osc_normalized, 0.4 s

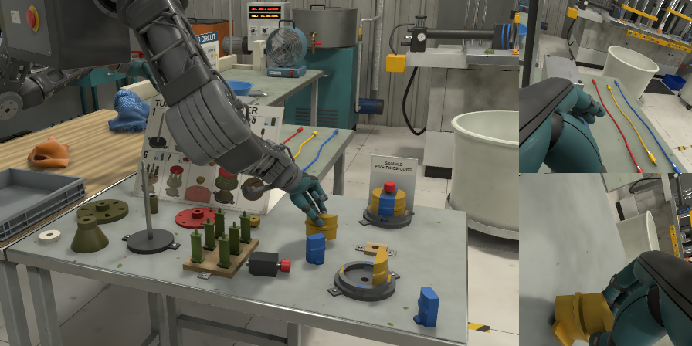R 397 -364 62, 32 -48 -82, 83 56 -1, 17, tips 15 30 124, 24 62 125, 7 62 125, -10 40 59. L 425 311 287, 33 -72 -61, -91 -41 -1, 96, tips 15 12 123, 21 -106 124, 4 -106 125, -13 -107 122. Camera -445 -1099 580, 62 70 -34, 75 -67 -1

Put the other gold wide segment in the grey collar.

[-0.077, -0.158, 0.203, -0.030, -0.029, -0.411, 0.95, 0.000, 0.000, 0.000, 0.000, 0.000, 0.000, 0.000, 0.000, 0.000, 0.000, 0.006, -0.012, 0.000, 0.000, 0.000, 0.000, 0.000, 0.000, -1.00, 0.000, 0.000, 0.000, 0.000, 0.000, 0.000, 0.000, 0.000, 0.000, 0.000, 0.000, 0.000]
